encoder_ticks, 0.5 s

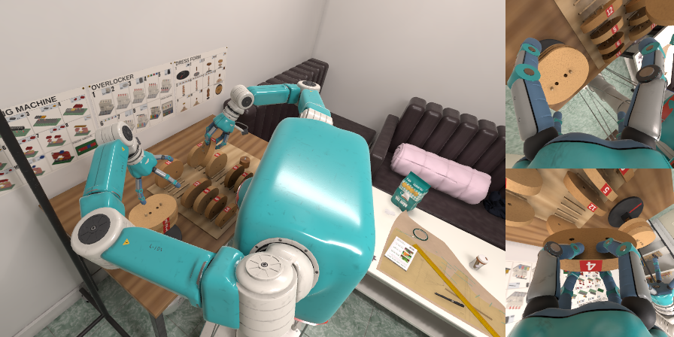R joints 12 83 -12 133 82 -62 -19, 378 -322 292, 38 35 -86, 30 83 47, 27, tips 0 -20 122, 22 0 122, 0 20 123, -20 0 123. L joints 78 14 -57 65 -85 88 -33, 449 -60 290, -28 -34 -90, -6 -93 37, 126, tips 0 82 118, 81 0 118, 0 -81 118, -81 0 118. Torso joints 527. Base. Camera 58 477 917, 13 -75 -65, -95 -28 13
2184,2997,1908,3558,2981,1340,1837,27,0,-20,122,22,0,122,0,20,123,-20,0,123,2936,2204,1397,2789,1084,3052,1667,126,0,82,118,81,0,118,0,-81,118,-81,0,118,527,0,0,2048

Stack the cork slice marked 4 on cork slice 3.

2274,2849,1805,3574,2884,1396,1710,12,0,11,100,-21,0,84,0,-22,84,23,0,84,2906,2227,1432,2837,1107,2995,1884,126,0,82,118,82,0,118,0,-82,118,-81,0,118,527,0,0,2048
